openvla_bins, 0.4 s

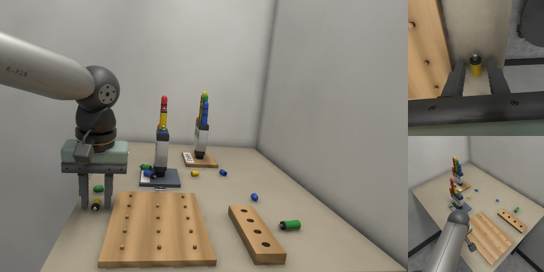R -210 126 596, -13 92 36, -97 -5 -22, 30. Base. Camera 281, 10 -97 -20

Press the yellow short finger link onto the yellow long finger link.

128 128 128 128 128 128 1 128 128 128
